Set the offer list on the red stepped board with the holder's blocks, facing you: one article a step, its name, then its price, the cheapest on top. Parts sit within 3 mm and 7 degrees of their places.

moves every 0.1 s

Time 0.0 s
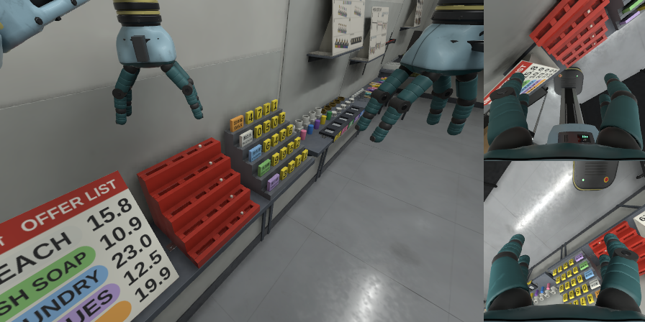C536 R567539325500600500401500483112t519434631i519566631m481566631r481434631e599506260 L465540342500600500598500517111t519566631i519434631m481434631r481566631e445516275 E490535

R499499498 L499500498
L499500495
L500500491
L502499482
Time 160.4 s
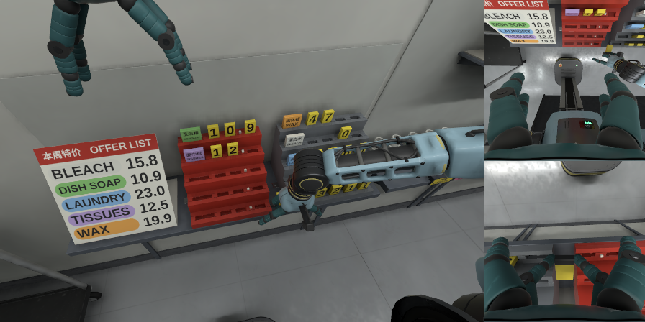C549 R536640322498600509401499483112t518416621i519584622m481522632r481479632e604553297 L467535315500600500598500521111t519566631i519434631m481434631r481566631e425496253 E489549

R505471497
R503481498
R501489498
R500494499
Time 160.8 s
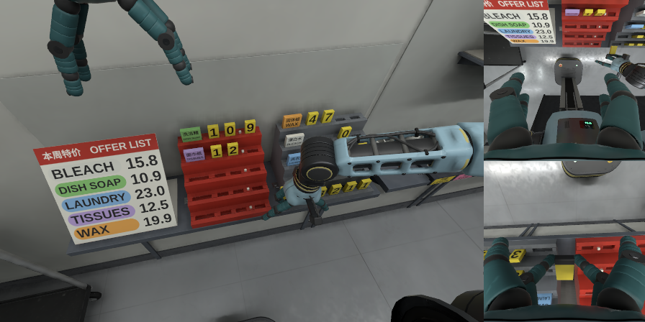C549 R537632321498600509401499483112t518416621i519584622m481522632r481479632e607551295 L467535315500600500598500521111t519566631i519434631m481434631r481566631e425496253 E489549

hold
hold
hold
B500499500
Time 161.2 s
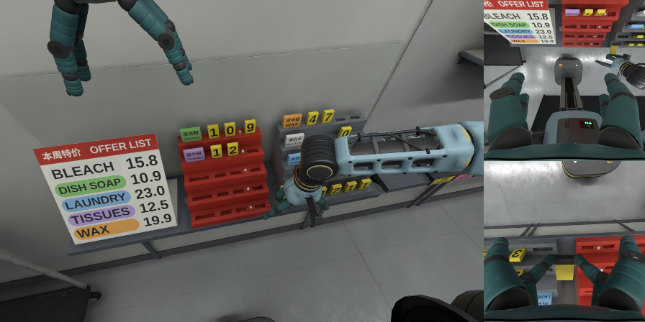C549 R537631321498600509401500483112t518416621i519584622m481522632r481479632e607551295 L467535315500600500598500521111t519566631i519434631m481434631r481566631e425496253 E489549

B503492500
B507479500
R502501500500500500500 B511465500
R506502502 B513456500
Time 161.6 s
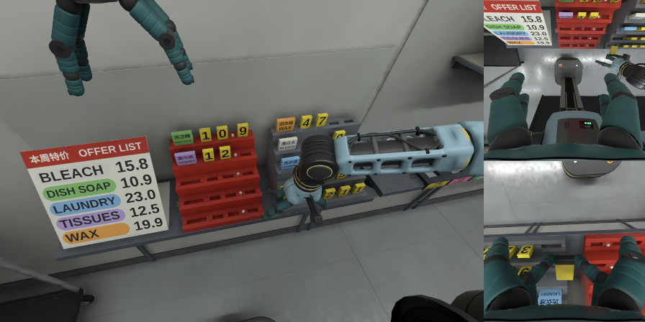C549 R538631322499600509401501483112t518416621i519584622m481522632r481479632e609551296 L467535316501600500598499521111t519566631i519434631m481434631r481566631e428496254 E489549

B514454500
B513458500
B511467500
B506482500
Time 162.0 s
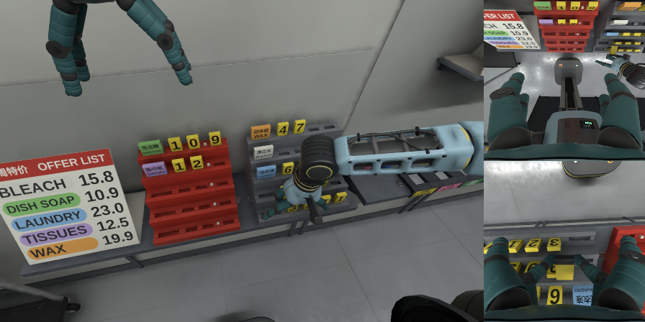C549 R536632321498600509401499483112t518416621i519584622m481522632r481479632e603550293 L466534315499600500598501521111t519566631i519434631m481434631r481566631e422495251 E488549

hold
hold
hold
hold
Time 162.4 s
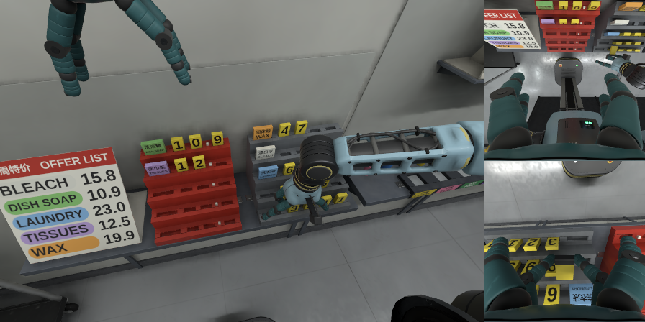C549 R537631321499600509401500483112t518416621i519584622m481522632r481479632e608550296 L466534315500600500598500521111t519566631i519434631m481434631r481566631e426495253 E489549

hold
hold
hold
hold
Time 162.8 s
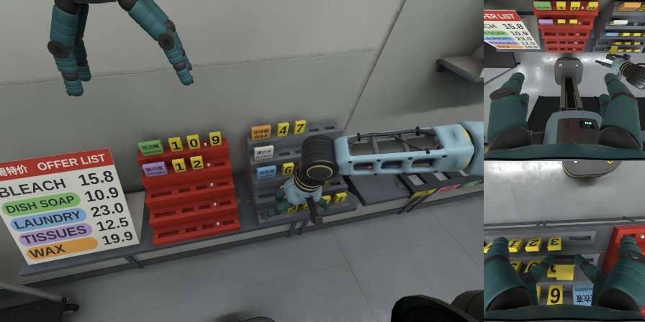C549 R537632321498600509401500483112t518416621i519584622m481522632r481479632e606550294 L467535315500600500598500521111t519566631i519434631m481434631r481566631e425495252 E489549

hold
hold
hold
R501500499500502500500
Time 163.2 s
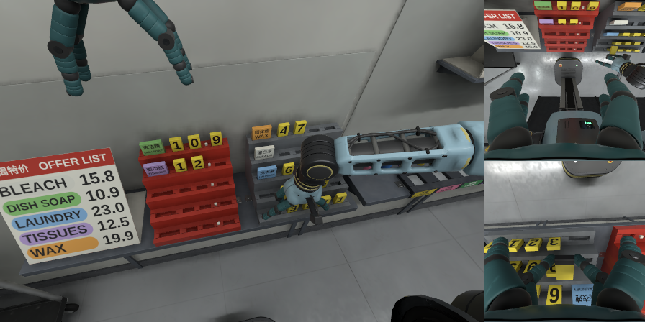C549 R537632321498600509401500483112t518416621i519584622m481522632r481479632e607551295 L467535315500600500598500521111t519566631i519434631m481434631r481566631e425496253 E489549

R502499499500505500500
R503499498500510500500
R506498497500514500500
R509498497500519500500
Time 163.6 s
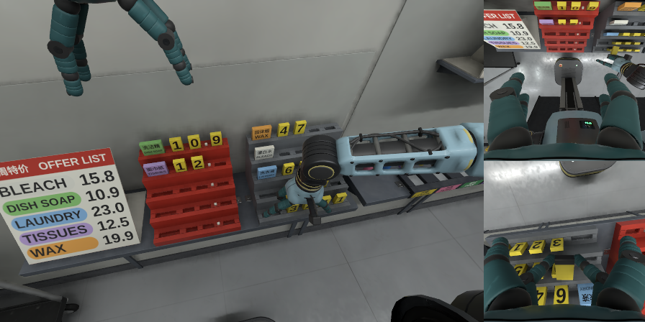C549 R539631321499600509400500495112t518416621i519584622m481522632r481479632e607551294 L467535315500600500598500521111t519566631i519434631m481434631r481566631e425496253 E489549

R513498498500523500500
R516498498500525500500
R520498499500525500500
R523498499500525500500
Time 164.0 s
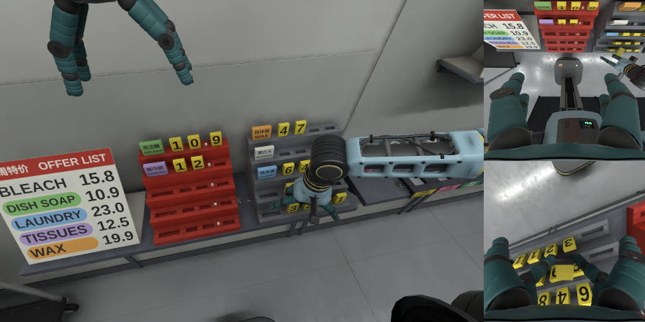C549 R544631321501600508402500522112t518416621i519584622m481522632r481479632e611552291 L467535315500600500598500521111t519566631i519434631m481434631r481566631e425495253 E489549

R525498500500526499500
R526498500500526499500
R527498501500526499500
R527498502500526500500
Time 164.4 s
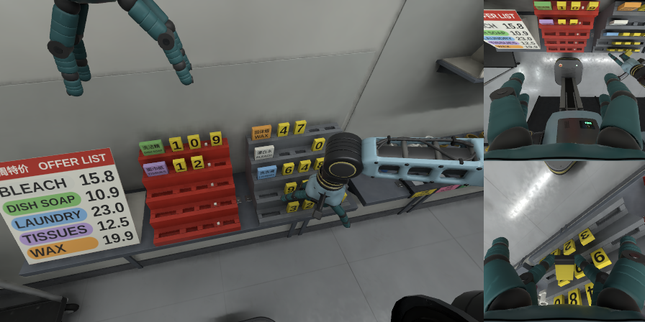C549 R553630321504600507413500549112t518416621i519584622m481522632r481479632e615553285 L467535315500600500598500521111t519566631i519434631m481434631r481566631e425496253 E489549

R528498503500526500500
R528498504500526500500
R528499505500525499500
R528499506500525499500
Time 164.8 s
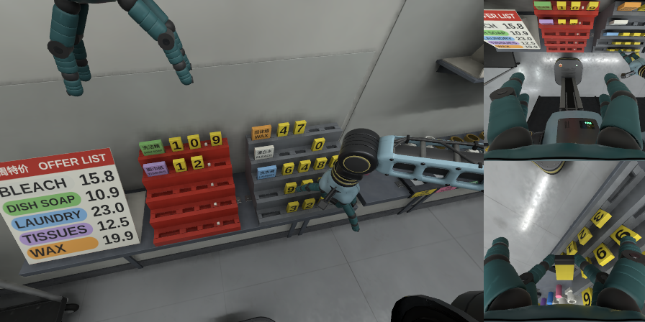C549 R562630323506600506430500571112t518416621i519584622m481522632r481479632e619554279 L467535315500600500598500521111t519566631i519434631m481434631r481566631e425496253 E489549

R528499506500526499500
R528499507501526499500
R528499508501526500500
R528499509501526500500
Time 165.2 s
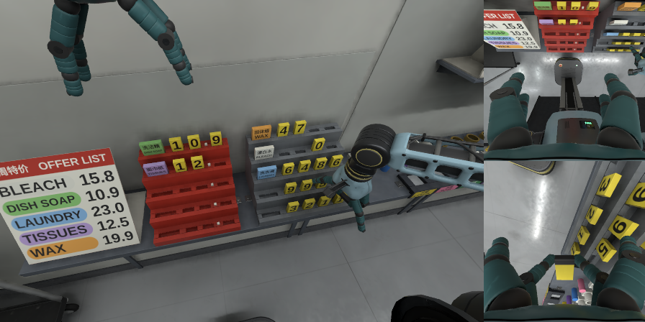C549 R571630326507600504453500588112t518416621i519584622m481522632r481479632e621555274 L467535315500600500598500521111t519566631i519434631m481434631r481566631e425496253 E489549

R529499510500526500500
R529499510500526499500
R529499511500525499500
R529500511500525499500
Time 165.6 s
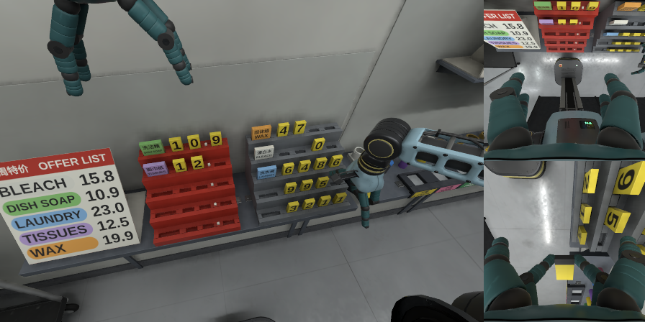C549 R581630329508600501480500598112t518416621i519584622m481522632r481479632e622555271 L467535315500600500598500521111t519566631i519434631m481434631r481566631e425496253 E489549

R530500512500526500500
R530500512501526500500
R530500513501526500500
R529500514501526499500
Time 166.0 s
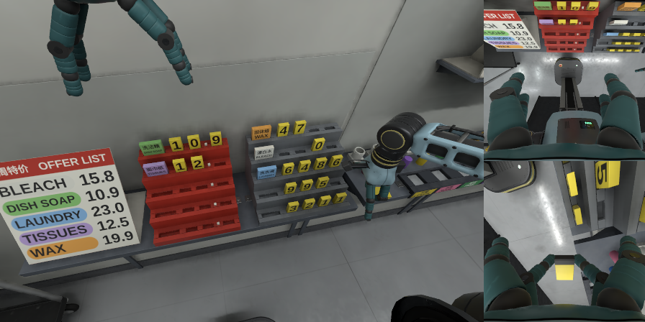C549 R590631334508600499510500600112t518416621i519584622m481522632r481479632e623555270 L467535315500600500598500521111t519566631i519434631m481434631r481566631e425496253 E489549

R529501515500526499500
R529501516500526499500
R529502517500525499500
R529503518501525500500e495496512 Le501500500
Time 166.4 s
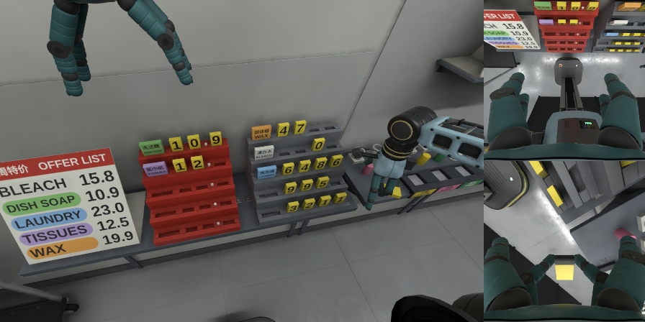C549 R600631339508600496537501593112t518416621i519584622m481522632r481479632e622555272 L467535315500600500598500521111t519566631i519434631m481434631r481566631e425496253 E489549

R528504519501525500500
R527506520501526499500
R525509521501526499500
R521513522501526499500
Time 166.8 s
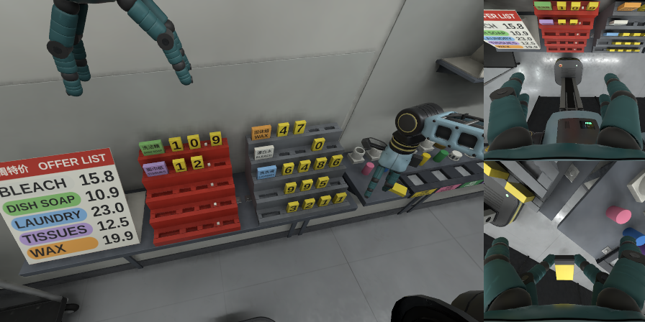C549 R609634346506600494562501578112t518416621i519584622m481522632r481479632e620554277 L466535315500600500598500521111t519566631i519434631m481434631r481566631e425495252 E489549

R516516522501526499500
R511520520501526499500
R508521517501525499500
R505521513501525499500
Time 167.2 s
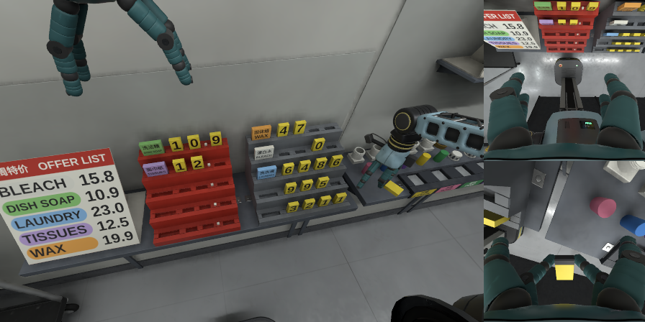C549 R613641353505600492582500557112t518416621i519584622m481522632r481479632e615556285 L466535315500600500598500521111t519566631i519434631m481434631r481566631e425495252 E489549

R504520510501525500500
R503519506501526500500
R503516504501525500500
R502513502501524499500e491505510
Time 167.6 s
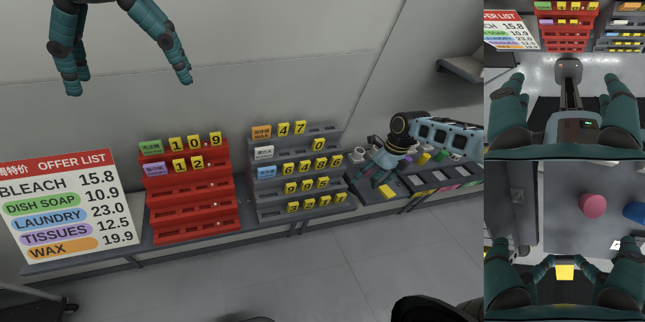C549 R614647355502600491595500532112t518416621i519584622m481522632r481479632e611559290 L467535315500600500598500521111t519566631i519434631m481434631r481566631e425495252 E489549

R502510501501521499500
R502507500501516499500
R501505499500511500500
hold
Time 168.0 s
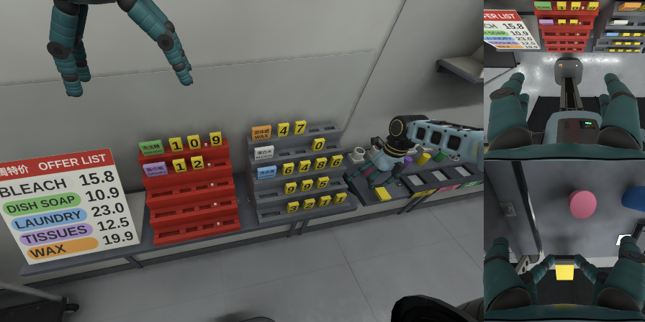C549 R615650356501600491599500514112t518416621i519584622m481522632r481479632e609560292 L467535315500600500598500521111t519566631i519434631m481434631r481566631e425495252 E489549

R500500499500503500500
R499499499
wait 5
R499498498
hold
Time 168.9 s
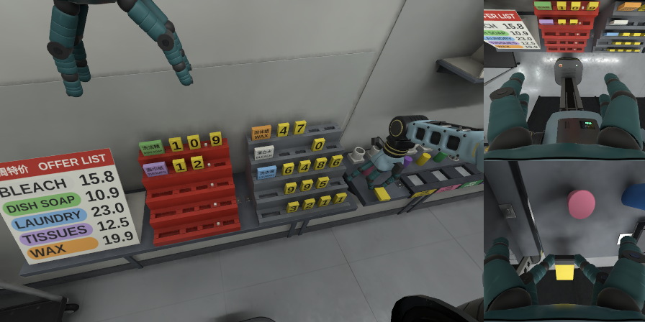C549 R615650356501600491599500513112t518416621i519584622m481522632r481479632e609560292 L467535315500600500598500521111t519566631i519434631m481434631r481566631e425495252 E489549

hold
hold
R499502499
R499507499
R499511499
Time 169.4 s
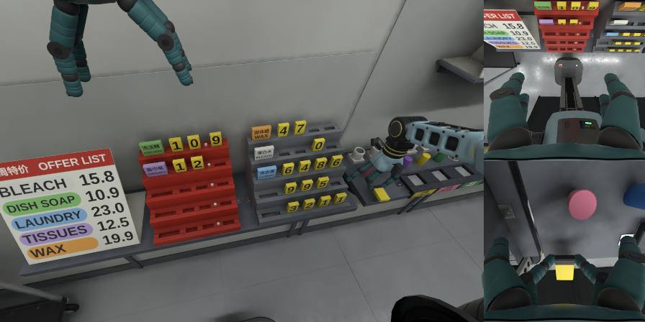C549 R615651356501600491599500513112t518416621i519584622m481522632r481479632e608561292 L467535315500600500598500521111t519566631i519434631m481434631r481566631e425495252 E489549

R499512499
R499511499
R499508499
hold
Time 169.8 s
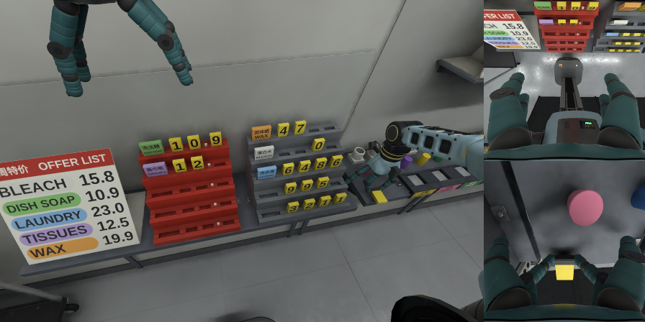C549 R615655356501600491599500513112t518416621i519584622m481522632r481479632e607563293 L467535315500600500598500521111t519566631i519434631m481434631r481566631e425495252 E489549

hold
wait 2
R499500499
R499501499
R499503499
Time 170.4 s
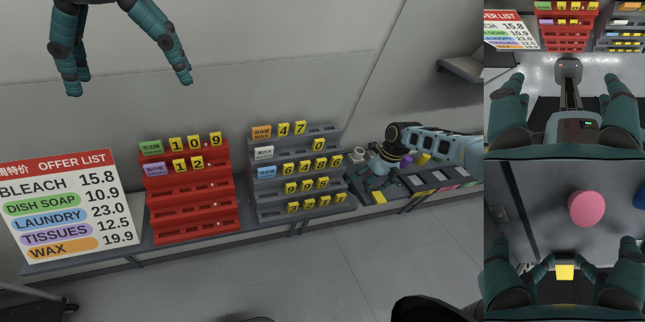C549 R615655356501600491599500513112t518416621i519584622m481522632r481479632e607563294 L467535315500600500598500521111t519566631i519434631m481434631r481566631e425495252 E489549

R499503498
R499503498
R499499499m500497499r500502499
Rm500495498r500503498
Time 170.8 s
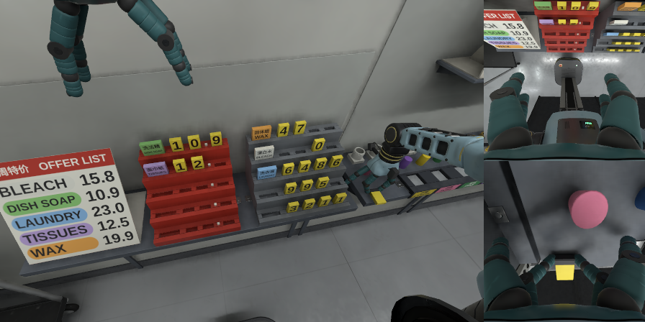C549 R615656356501600491599500513112t518416621i519584622m481522632r481479632e606564294 L467535315500600500598500521111t519566631i519434631m481434631r481566631e425495252 E489549

R500499499m500493498r500504498
Rm500490497r500507497
Rm500488497r500510497
R499498498m500486496r500512497
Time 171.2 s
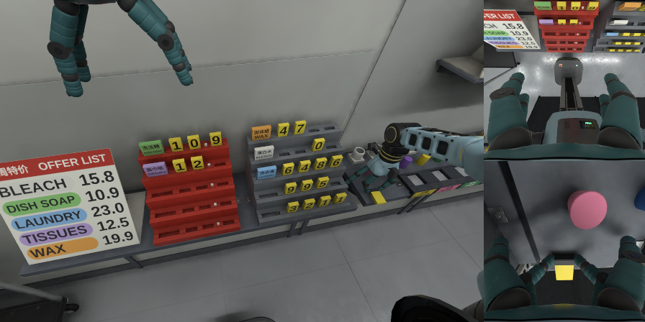C549 R615656356501600491599500513112t518416621i519584622m481521631r481478631e606564294 L467535315500600500598500521111t519566631i519434631m481434631r481566631e425495252 E489549

Rm500498498r500502498
Rm500504499r500496499
Rm500507499r500493498
Rm500509499r500492499
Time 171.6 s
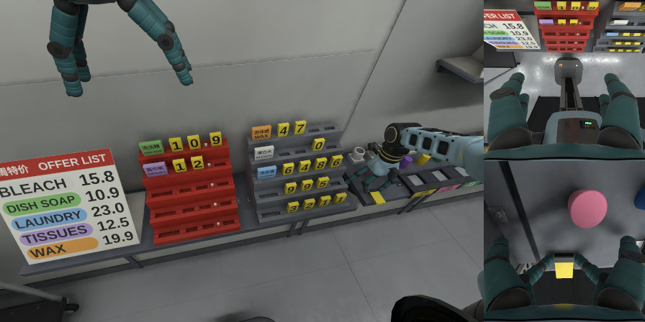C549 R615656356501600491599500513112t518416621i519584622m481525630r481473630e607563294 L467535315500600500598500521111t519566631i519434631m481434631r481566631e425495252 E489549

Rm500507500r500494500
Rm500503501r500499501
Rm500499501
Rr500502501
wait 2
R499497499
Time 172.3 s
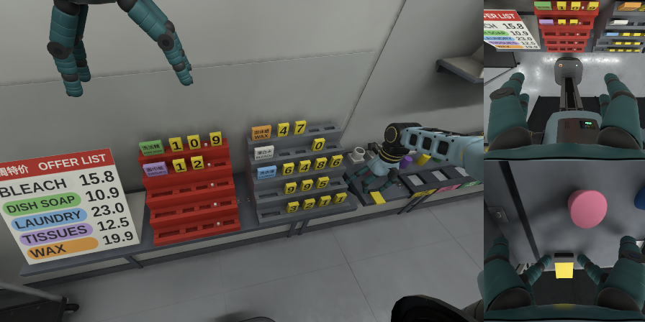C549 R615656356501600491599500513112t518416621i519584622m481528631r481471631e607563294 L467535315500600500598500521111t519566631i519434631m481434631r481566631e425495252 E489549

R499495499
R500491498
R500487498
R499485498501498500500
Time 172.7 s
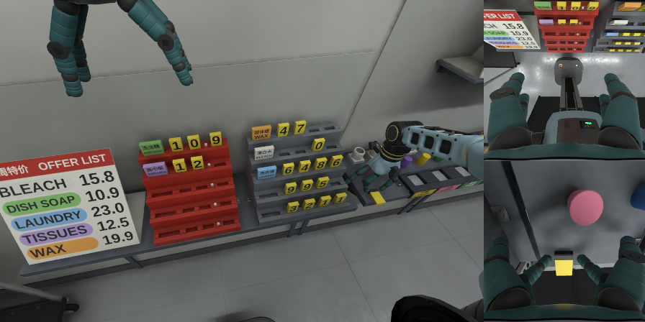C549 R615654356501600491599500513112t518416621i519584622m481528631r481471631e607562293 L467535315500600500598500521111t519566631i519434631m481434631r481566631e425495252 E489549

R499483498501494500500
R498483497501488500500
R497482496502482500500
R497483495502478500500
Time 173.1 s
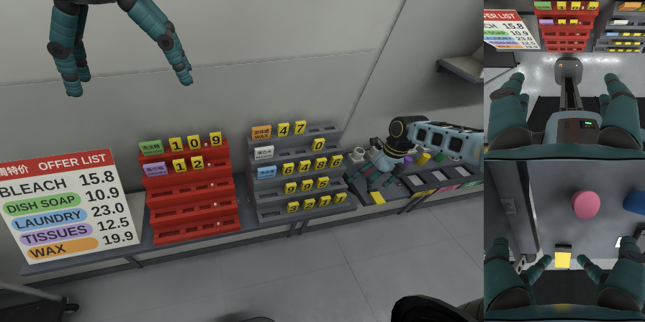C549 R614649355502600493597500524112t518416621i519584622m481528631r481471631e610560290 L467535315500600500598500521111t519566631i519434631m481434631r481566631e425495252 E489549

R497483494502476499500
R497483494502475499500
R497483493502475500500
R497484492503475500500
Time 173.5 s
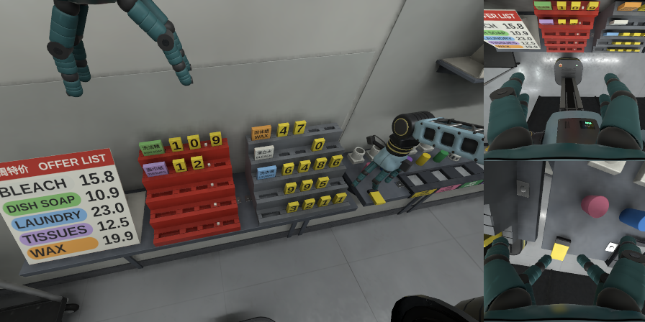C549 R614644354505600496587498549112t518416621i519584622m481528631r481471631e614557286 L467535315500600500598500521111t519566631i519434631m481434631r481566631e425495252 E489549

R498484491503475500500
R498484490504475499500
R499484489505476498500
R499485487506476498500
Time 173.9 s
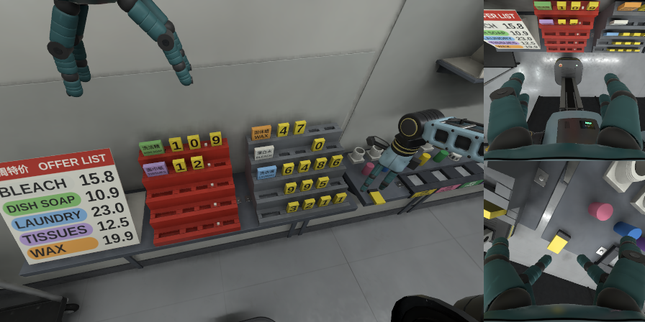C549 R613640352505600501573495569112t518416621i519584622m481528631r481471631e619556279 L467535315500600500598500521111t519566631i519434631m481434631r481566631e425495252 E489549

R500486486507476498500
R500487485507476498500
R501488483507476498500
R501489483507476498500
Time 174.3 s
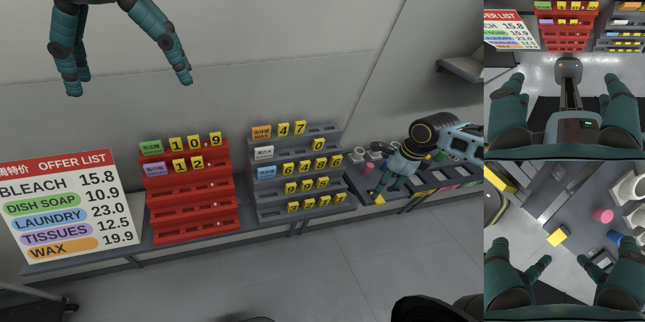C549 R614635348506599511552488585112t518416621i519584622m481528631r481471631e623556269 L466535315500600500598500521111t519566631i519434631m481434631r481566631e425495252 E489549

R501490482507477498500
R501492481508477497500
R501494480508477497500e506507462
R501495479509477495500
